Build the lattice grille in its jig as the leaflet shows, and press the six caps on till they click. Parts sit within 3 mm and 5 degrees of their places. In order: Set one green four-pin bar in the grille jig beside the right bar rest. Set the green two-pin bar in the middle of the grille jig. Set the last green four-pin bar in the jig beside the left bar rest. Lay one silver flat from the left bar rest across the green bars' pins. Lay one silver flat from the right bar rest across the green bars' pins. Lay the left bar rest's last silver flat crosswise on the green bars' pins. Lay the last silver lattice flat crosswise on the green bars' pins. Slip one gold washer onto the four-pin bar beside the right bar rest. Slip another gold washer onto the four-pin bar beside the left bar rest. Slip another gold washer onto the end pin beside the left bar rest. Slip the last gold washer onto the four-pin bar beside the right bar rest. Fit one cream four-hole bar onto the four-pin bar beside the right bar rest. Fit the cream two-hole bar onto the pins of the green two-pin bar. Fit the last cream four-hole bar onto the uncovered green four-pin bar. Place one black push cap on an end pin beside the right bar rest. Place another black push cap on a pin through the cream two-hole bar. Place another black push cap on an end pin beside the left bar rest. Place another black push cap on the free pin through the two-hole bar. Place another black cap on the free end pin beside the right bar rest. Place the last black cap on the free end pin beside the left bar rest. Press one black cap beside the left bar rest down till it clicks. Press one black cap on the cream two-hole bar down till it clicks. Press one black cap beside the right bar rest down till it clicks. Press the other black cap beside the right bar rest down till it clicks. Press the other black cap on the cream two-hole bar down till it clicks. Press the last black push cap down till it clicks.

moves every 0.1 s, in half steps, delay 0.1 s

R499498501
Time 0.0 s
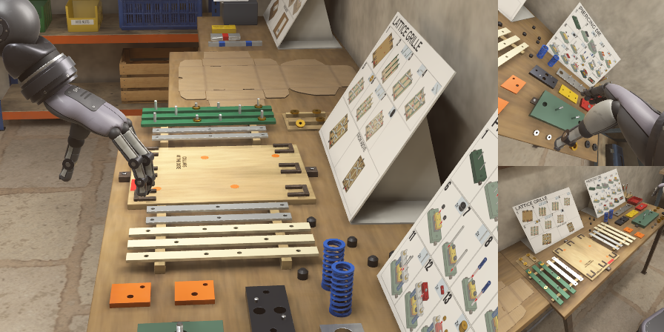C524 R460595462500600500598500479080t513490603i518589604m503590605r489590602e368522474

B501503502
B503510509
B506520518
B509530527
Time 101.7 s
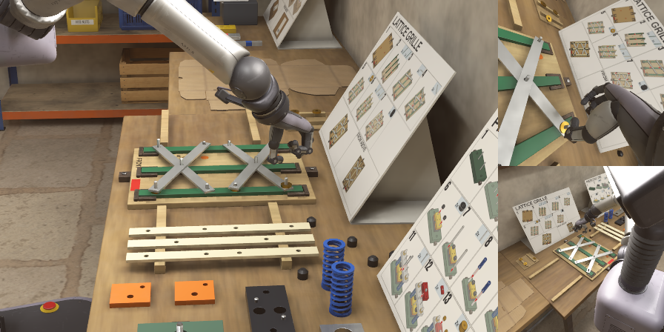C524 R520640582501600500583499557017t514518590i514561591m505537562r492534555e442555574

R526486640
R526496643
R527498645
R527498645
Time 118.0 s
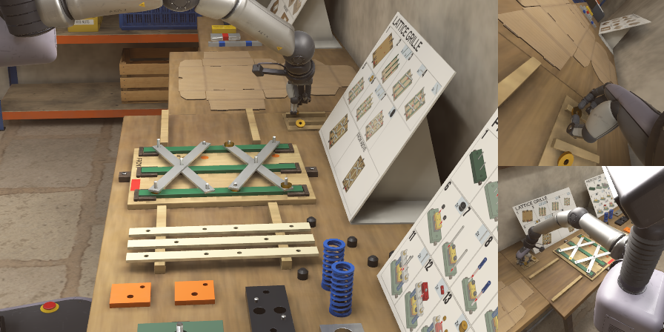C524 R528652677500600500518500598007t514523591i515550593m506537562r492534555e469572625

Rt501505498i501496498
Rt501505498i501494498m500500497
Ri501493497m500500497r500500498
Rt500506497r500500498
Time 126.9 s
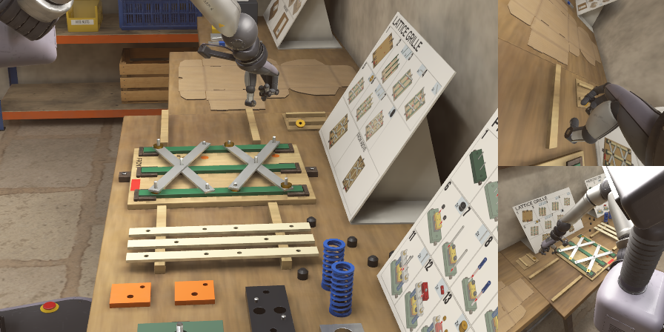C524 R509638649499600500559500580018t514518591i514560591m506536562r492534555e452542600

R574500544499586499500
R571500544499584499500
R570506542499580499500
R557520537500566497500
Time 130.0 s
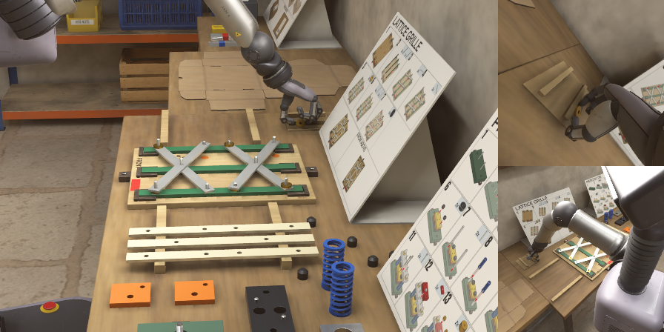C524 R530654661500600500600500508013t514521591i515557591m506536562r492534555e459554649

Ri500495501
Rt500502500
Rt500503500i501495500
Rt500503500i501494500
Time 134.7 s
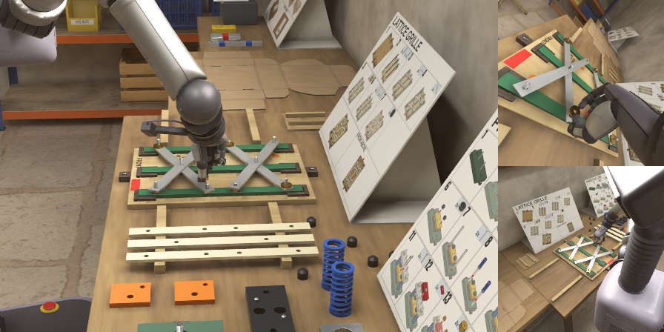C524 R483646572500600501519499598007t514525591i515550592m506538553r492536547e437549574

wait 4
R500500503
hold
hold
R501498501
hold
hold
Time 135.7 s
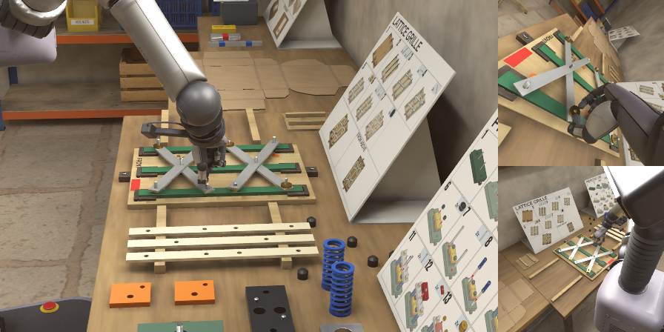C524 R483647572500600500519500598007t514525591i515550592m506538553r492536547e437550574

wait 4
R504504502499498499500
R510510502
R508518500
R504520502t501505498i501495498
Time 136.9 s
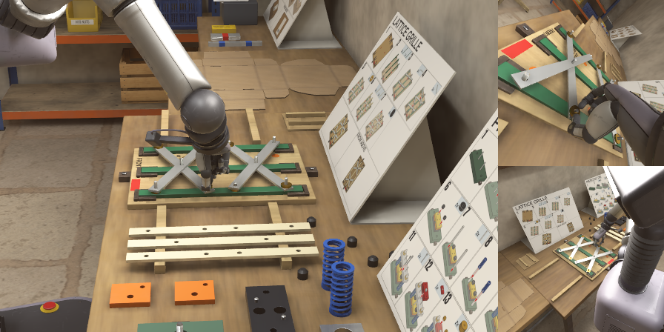C524 R484650572500600500518500598007t514524591i515551592m506538553r492536547e438552573

Rt500493500i499509500m500499502r500499502
Rt500496500i499508500m500500505r500499504
Rm500500505r500499504
Rm500500505r500499505
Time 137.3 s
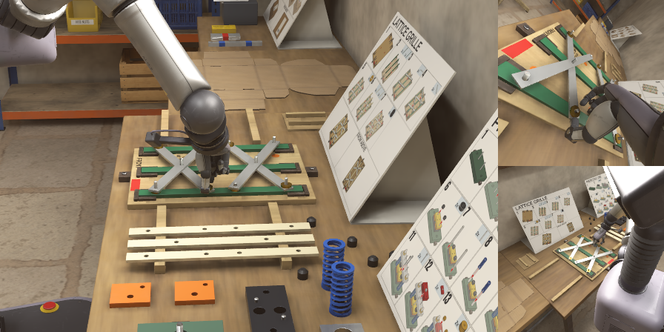C524 R484650572500600500518500598017t514518591i514559592m506537556r492535550e438553573

Rm499500504r500499504
Rm499499504r500499503
Rr500500502
hold
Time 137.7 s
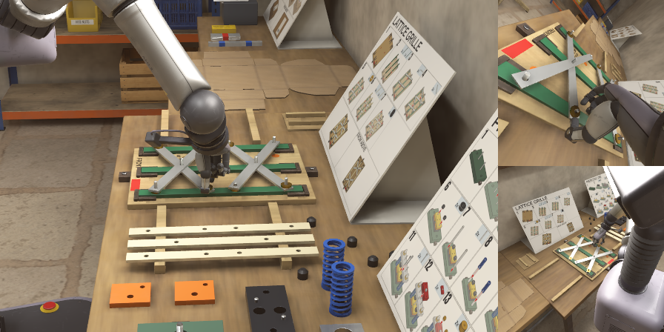C524 R484650572500600500518500598017t514518591i514560592m505536562r492534555e438553573

hold
R499486501
R499474501
R500452503e496468517
R500438503e503458530
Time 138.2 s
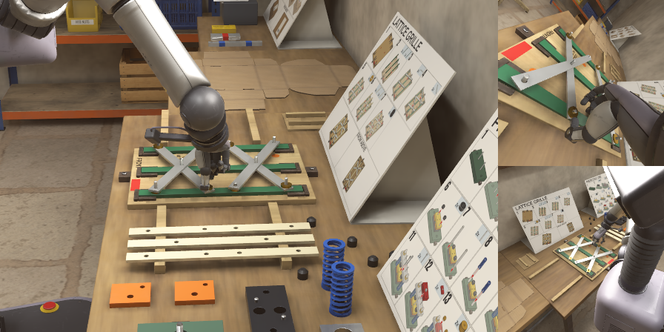C524 R484648572500600500518500598017t514518591i514560592m505536562r492534555e438552573

R500438503e504460531
R500450503
R499468501
hold
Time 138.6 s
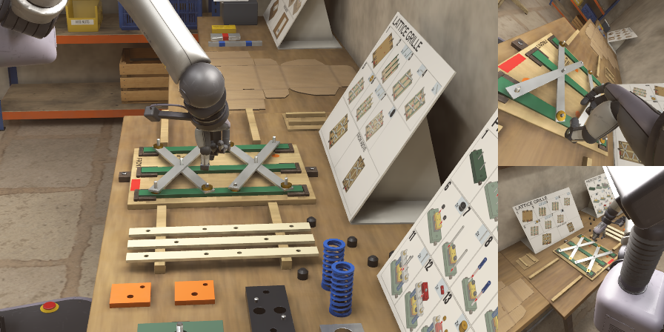C524 R485639573500600500518500598017t514518591i514560592m505536562r492534555e438545578

hold
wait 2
Rt500499501i500501501m500500501
Rt501495507i499507508m500501510r500499504
Rt501486513i501518513m499510528r499500521
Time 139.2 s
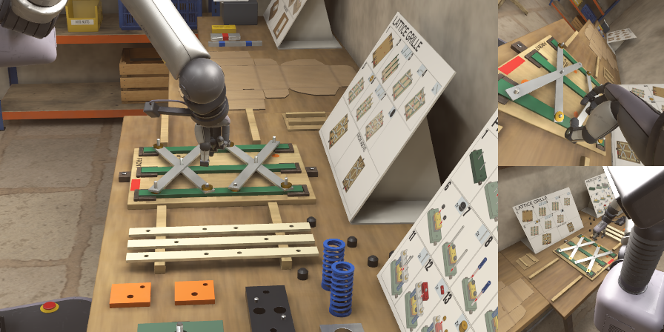C524 R484637572500600500518500598018t514518591i514561593m505536563r492534555e437544578

Rt499477511i502523510m499534539r498522542
Rt499477505i504518504m499550531r498546542
Rt498485500m500543514r499554524
Ri502504499m500521501r500532507
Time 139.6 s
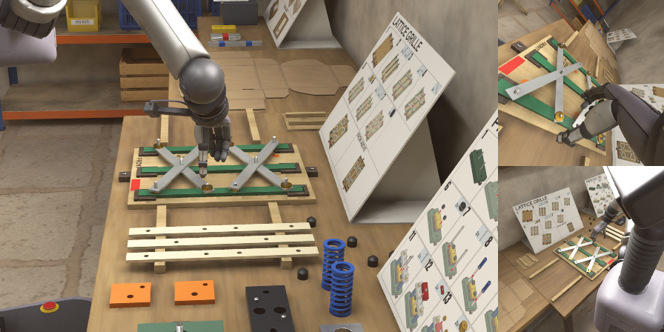C524 R484638572500600500518500598074t513494604i516586605m503574605r490563602e438544578

Rm500509500r500515498
Rt500499500m500504500r500507498
hold
hold
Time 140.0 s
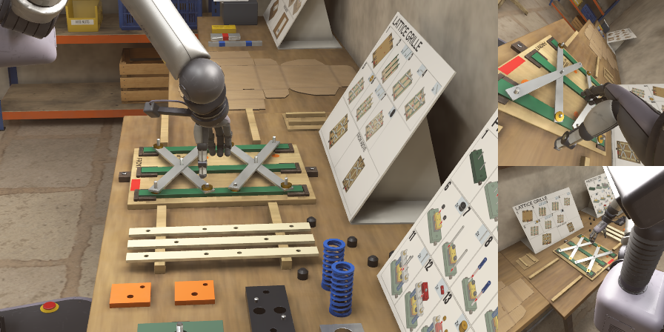C524 R484638572500600500518500598080t512489603i517589604m504589605r490588602e438544578

Rr500501500
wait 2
R505492512501498501500t500506501i500496501m500497500r500497500
R516484526500494503500t500515501i500485501m500489500r500489500
R535484557501486507500t500516501i500484501m500488500r500488500
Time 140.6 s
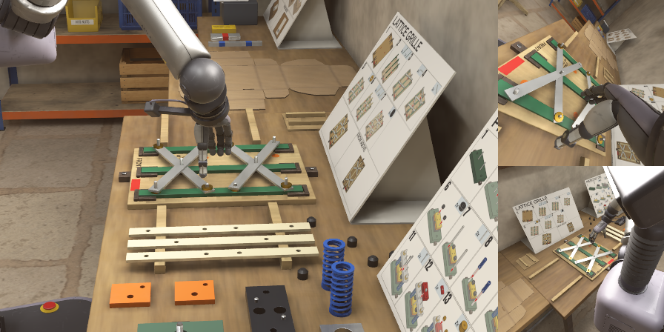C524 R485637573500600500518500598080t513493604i517586605m504588605r490588602e438544579

R555490585501478510500t500513500i500487500m500488500r500488500
R565496603501474513500t500512500i500488500m500488500r500488500
R566500604501474513500t500513500i500488500m500488500r500488500e566526556
R552498585501480510500t500507500i500493500m500488500r500488500
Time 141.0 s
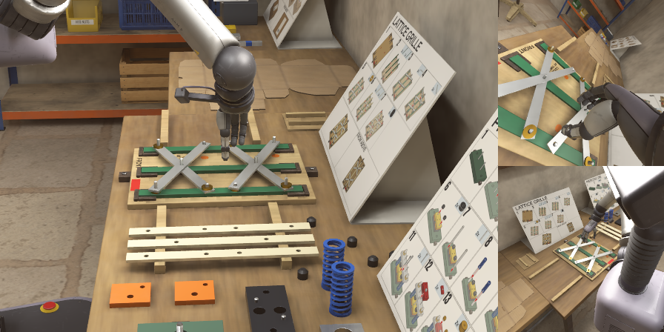C524 R493636586494600500506500600046t513510605i517567605m504572605r490572602e444545584

R535498560501486507500t500504500i500495500m500490500r500493500
R517498534t500503500i500497500m500495500r500495500
Rm500497500r500497500
Ri500498500
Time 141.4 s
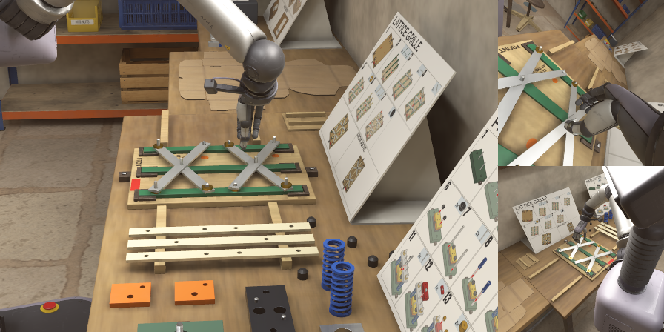C524 R499636596490599500498500600031t513517605i517560605m504561605r490562602e451548591

Rt501507498i500495499m500497499
Rt500502500i500499500m500499500r500499500
Rt500499500i500501500
B498497500
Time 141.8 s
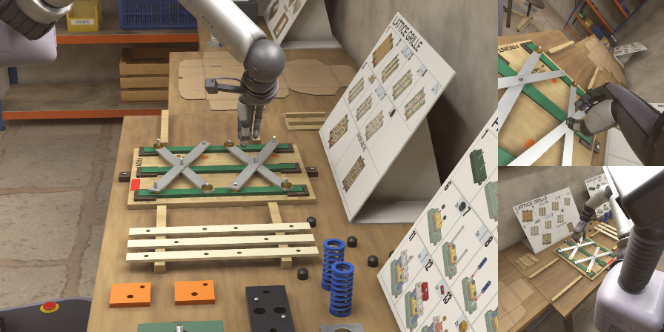C524 R499636596490599500498500600024t513521604i517557605m504559605r490560602e452548591

B494489500
B488478500
B481466500
B476456500
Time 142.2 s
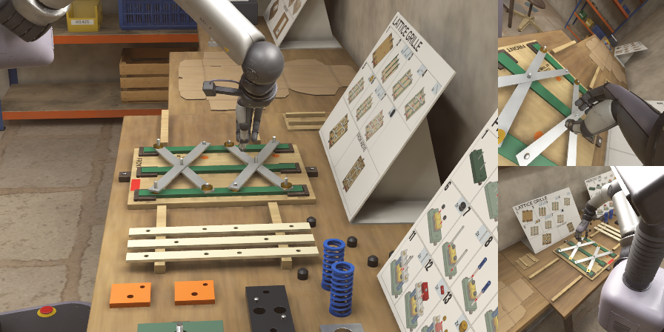C524 R498636590490599499498500600028t513519604i517559605m504559605r490560602e451548586

B472449500
B470446500
B469444500
B470445500
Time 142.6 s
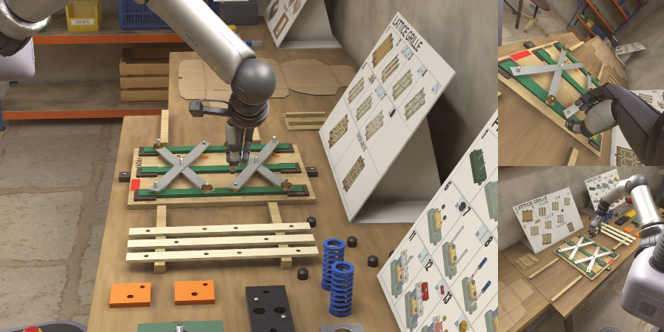C524 R494636564490599500498500600028t513519604i517559605m504559605r490560602e447548563

B472449500
R500498503 B476457500
B481466500
B487476500
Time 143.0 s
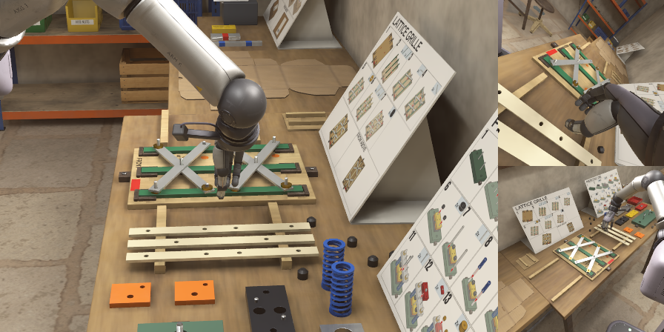C524 R490636541490599500498500600028t513519604i517559605m504559605r490560602e443548539

B493488500
hold
hold
hold
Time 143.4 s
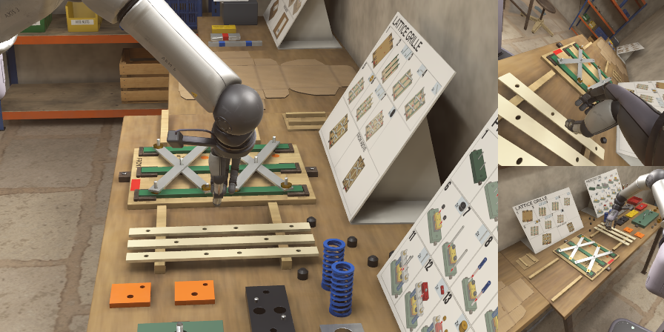C524 R489635536490599500498500600028t513519604i517559605m504559605r490560602e441548532

hold
hold
hold
hold
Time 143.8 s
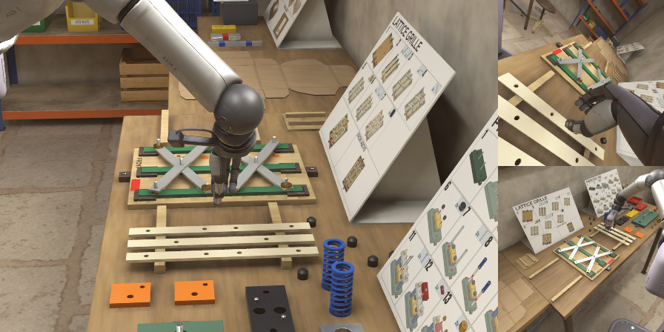C524 R489636536490599500498500600028t513519604i517559605m504559605r490560602e441548532

hold
hold
R500510500
R501524499
R501530499
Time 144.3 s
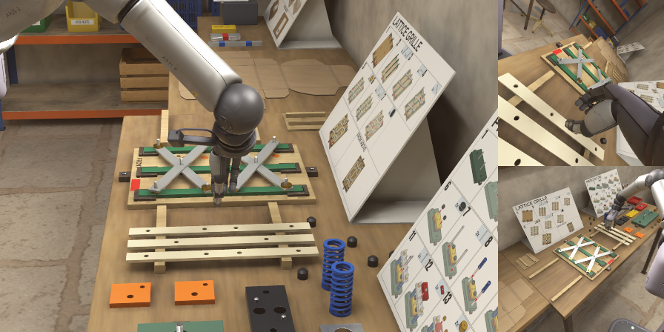C524 R489636537490599500498500600028t513519604i517559605m504559605r490560602e442548532

R501530499
R501518501
hold
R499502501
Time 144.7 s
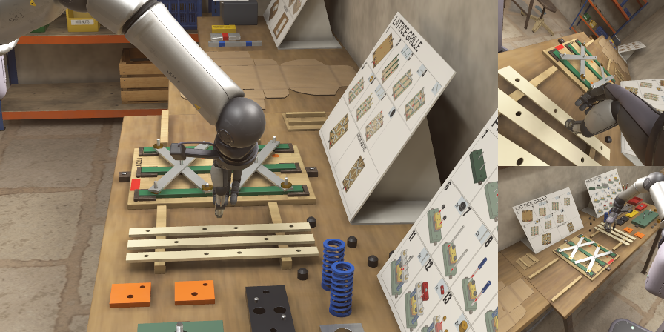C524 R490641536490599500498500600028t513519604i517559605m504559605r490560602e443552531

hold
hold
R499498501
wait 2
R499508501
R499520501
R500536500
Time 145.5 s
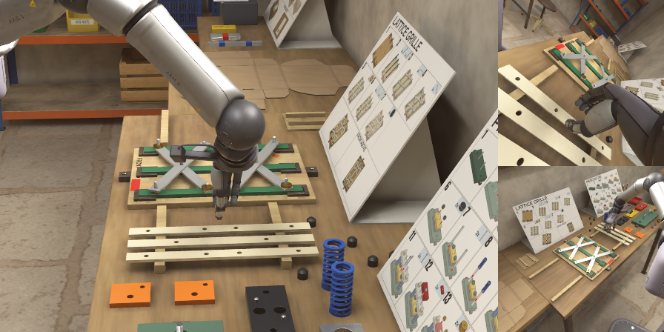C524 R490641536490599500498500600028t513519604i517559605m504559605r490560602e443552531

R500544500
R497542500
R499530501
R499516501
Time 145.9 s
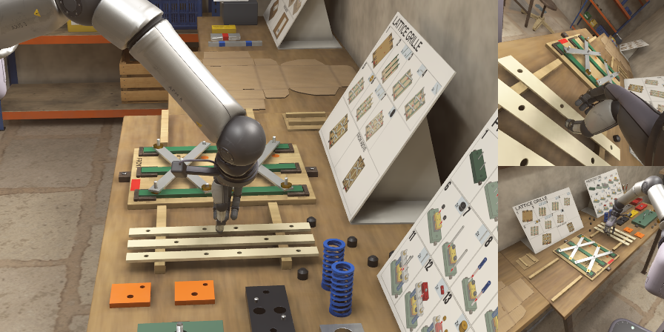C524 R490649536490599500498500600028t513519604i517559605m504559605r490560602e445557530

R499506501
hold
Rt500504500i500497500m500496500r500496500
Ri500496500m500495500r500495500
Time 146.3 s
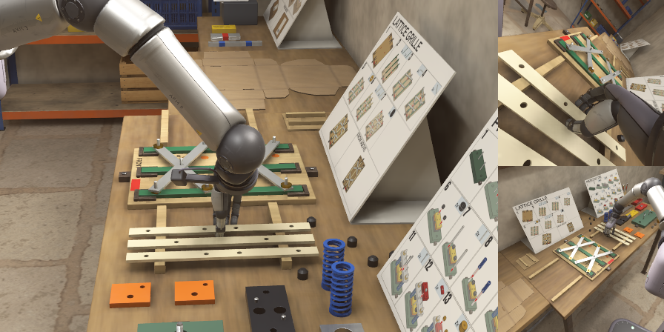C524 R490650536490599500498500600028t513519604i517559605m504559605r490560602e446558530

Rt500504500i500496500m500495500r500495500
Rt500504500i500496500m499500500r499500500
Rt500501500i500496500m500501500r500501500
Rt500499500i500496500
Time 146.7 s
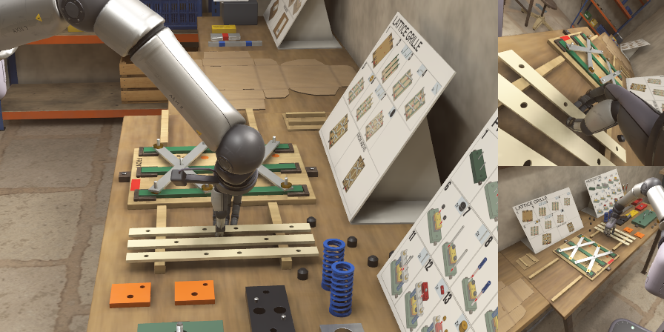C524 R490650536490599500498500600020t513522604i517555605m503556605r489557602e446558530

Rt500504499i500498499m500497499r500499500
Rt501512497i500494498m500495499r500498499
Rt502520494i500491497m500493498r500497499
Ri500490497
Rt502519494i500489497m500494498
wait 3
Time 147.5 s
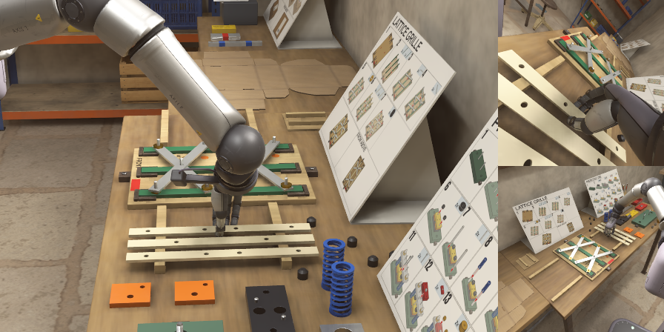C524 R490650536490599500498500600017t513524604i518553605m503554605r490556602e446558530

R499484501
R498468504
R497444521500498500500
R497428545
R497432583499496501500e491440541
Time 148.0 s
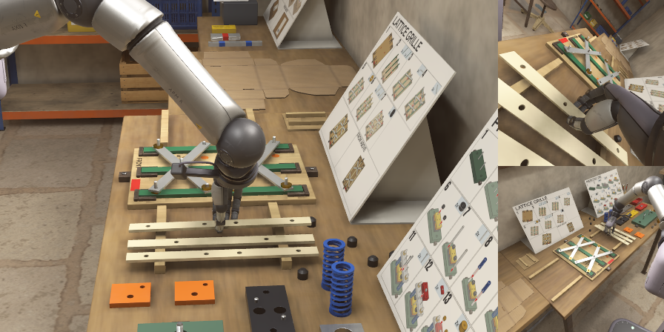C524 R490647537490599500498500600017t513524604i518553605m503554605r490555602e445555530

R495450614500494503500e500448557
R495472636500494503500e508460566
R495488641500494503500e513474566
R494500629e515486559
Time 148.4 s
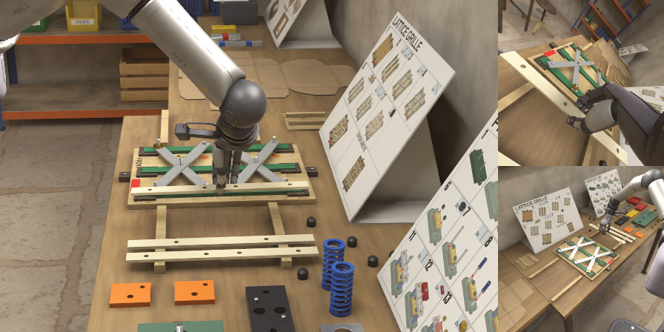C524 R490638553489599499495500600017t513524604i518553605m503554605r490555602e444546538

R494510604501496501500
R495520569
R497524535
R498518513
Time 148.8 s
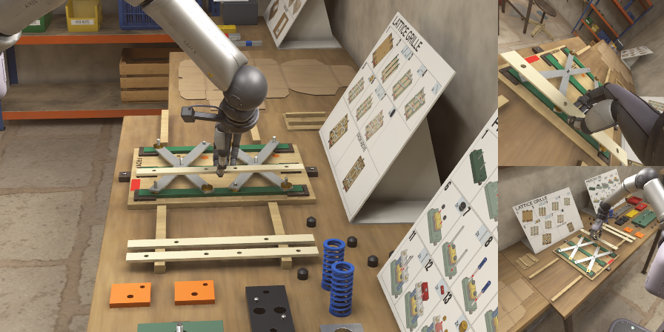C524 R489639571488599499492500600017t513524604i518554606m503554605r490555602e446545547

R498508504
hold
hold
hold
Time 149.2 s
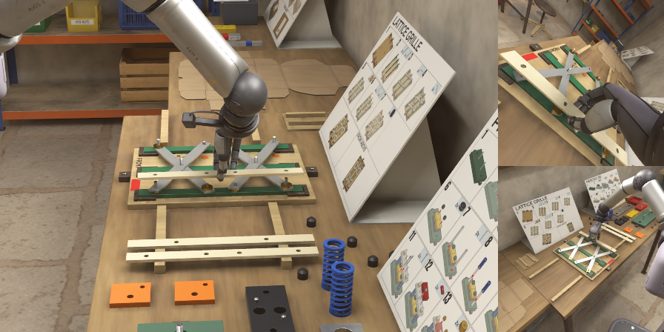C524 R489642573488599499492500600017t513524604i518554606m503554605r490555602e448547547

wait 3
R499508501
R499516501499502499500
R499516501
hold
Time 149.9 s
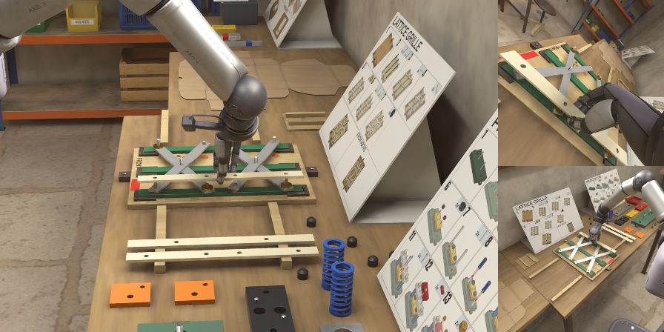C524 R489644573488599499493500600017t513524604i518554606m503554605r490555602e448548547

Rt501519494i499488496m501494498r500499500
R499498501500500500500
hold
hold
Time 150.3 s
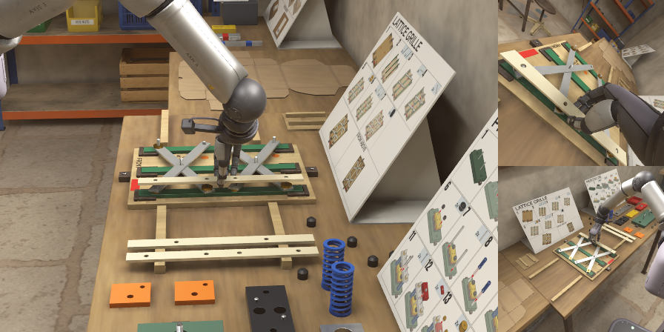C524 R489645573488599499493500600017t513524604i518554605m504554605r489555602e448548547

hold
R499502501
R497510503500500497500t500514496i499491497m500495498
R499510501t500505499i500497499m500498499
Rt500499500i500501500m500501500r500501500
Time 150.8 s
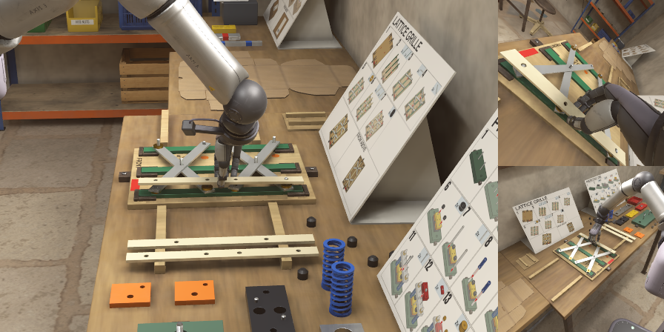C524 R490646573488599499493500600017t513524604i518554605m504554605r489555602e449549547

Rt500498500i500502500m500502500r500503500
Rt500497500i500503500m500504500r500504500
Rt500496500i500504500m500505500r500505500
Rt500497500m500503500r500505500
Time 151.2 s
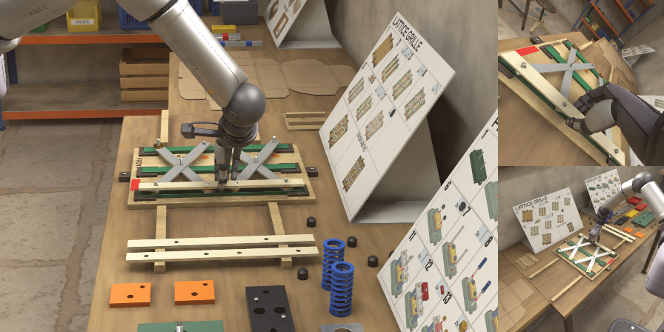C524 R490647573489599499493500600022t513521605i518556606m504557605r490557602e449549546

hold
Ri500501500r500503500
hold
hold
Rr500500501
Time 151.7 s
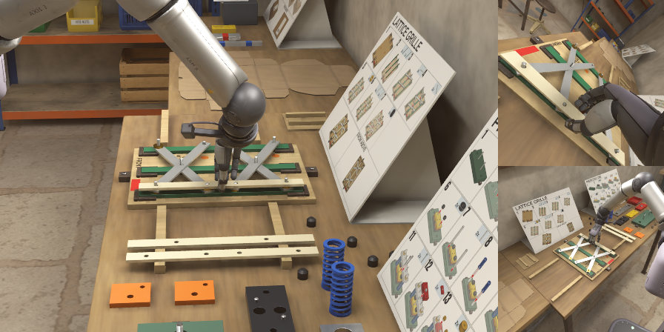C524 R490647573489599499493500600028t513519605i518559606m504560605r490562602e449549546

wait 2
R499488501
R499474499
R498456486i500501500r500499500
R498446464500502500500r500498500
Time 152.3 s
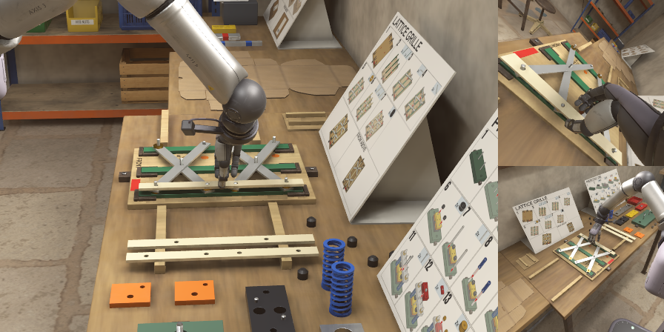C524 R490644572489599499493500600028t513519605i518559606m504560605r490562603e448548546

R500454428e477480472
R502472394500504500500e482496459
R502488370
R502494361
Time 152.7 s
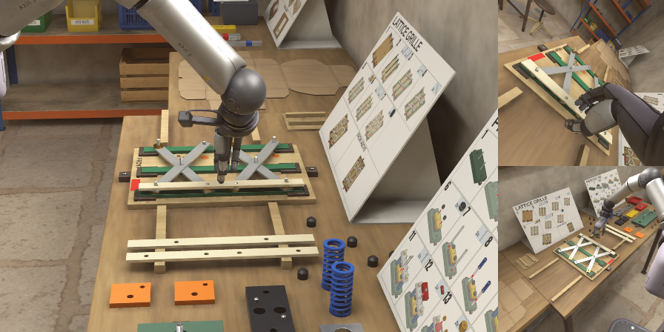C524 R490638560489599500495500600029t513519605i518560606m504560605r490561603e445545542

R502496358500504500500
R503498363
R502504380
R501510402497502500500
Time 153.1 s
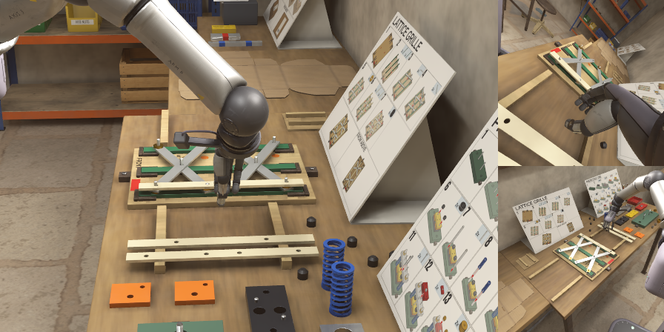C524 R491637534489599501497499600029t513519605i518560606m504560605r490561603e443551530

R498518438
R498520467
R498516489
hold
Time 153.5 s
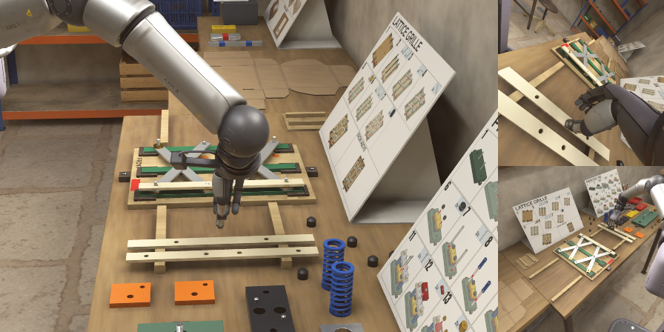C524 R491640526489599500497500600029t513519605i518560606m504560605r490561603e443555527

hold
hold
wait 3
R498510504
R498522504501500499500
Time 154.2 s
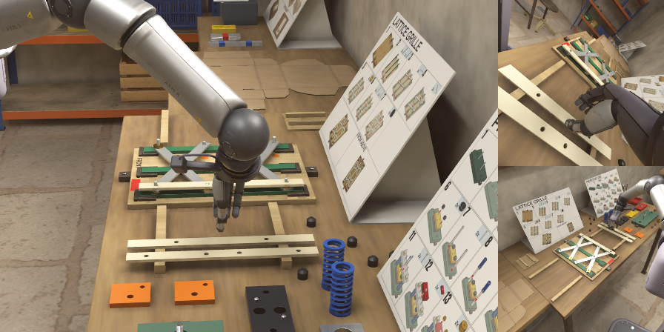C524 R491641526489599499497500600029t513519605i518560606m504560605r490561603e443556527

R497538503
R499546501e513532502
R497542500
R499530501
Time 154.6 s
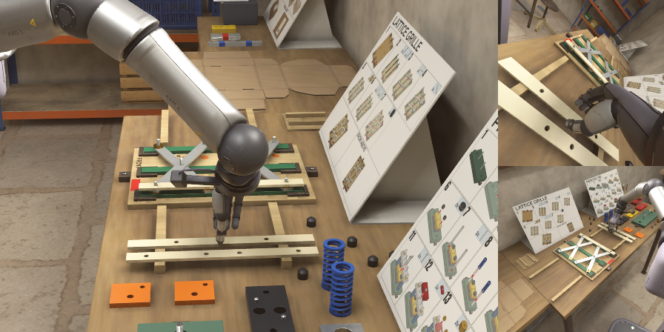C524 R491647526490599500497500600029t513519605i518560606m504560605r490561603e444560527

R499516501
hold
hold
Rt500505500i500495500m499495500r500495500
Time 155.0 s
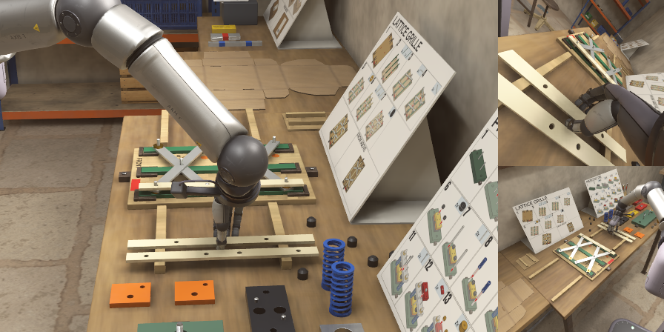C524 R491651526490599500497500600028t513519605i518560606m504560605r490561603e445563527

Rt500506500i500494500r500494500
Ri500494500m500495500r500494500
Rt500505500i500494500m500497500r500494500
Rt500501500i500497500m500499500r500498499
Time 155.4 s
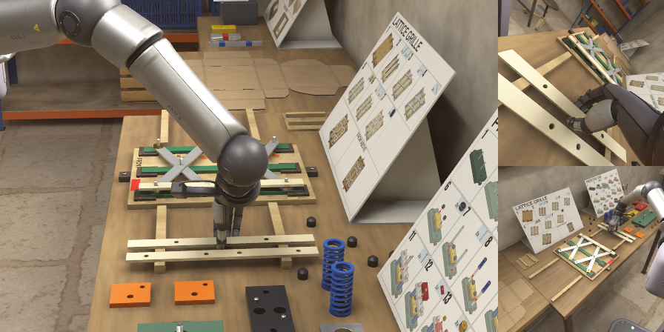C524 R491651526490599500497500600020t513523605i518555606m503555606r489556603e445563527

Rt500509498i500495499m500497499r500497499
Rt501517494i499492497m500496498r500496499
Rt502522492i499489496m500494498r500497499
Rr501496499
Rt502522493i500488496m501493498
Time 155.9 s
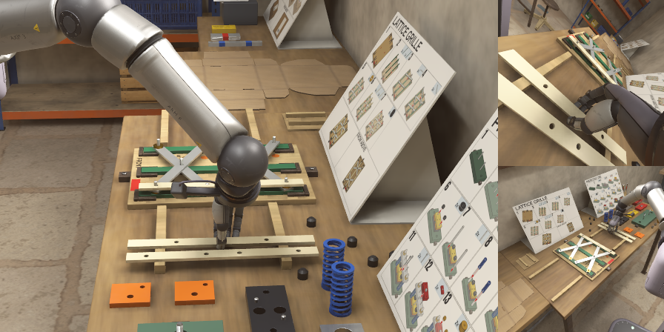C524 R491651526490599500497500600017t513524604i517553606m503554605r489555603e445563527

Rt502521493
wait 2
R499484501
R498468504
R499444520
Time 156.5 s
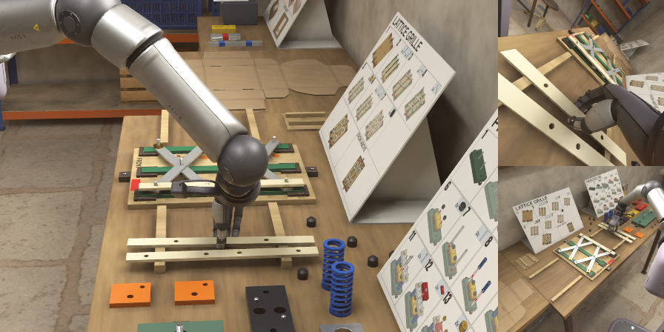C524 R491650526490599500497500600017t514524605i518553606m504554606r490554603e445562527

R495430542
R494432578500498500500
R491448610
R493468633499496501500e501444555
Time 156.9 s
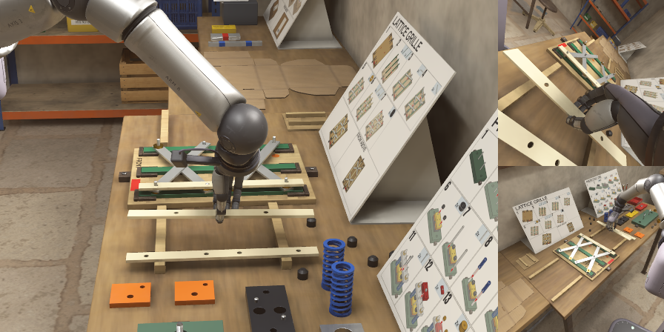C524 R490640534490600500497500600017t514524605i518553606m504553606r490554603e443554529

R491484643e506456561
R490492645500496503500e512468564
R489496647501496501500e511476563
R490496645e512480564
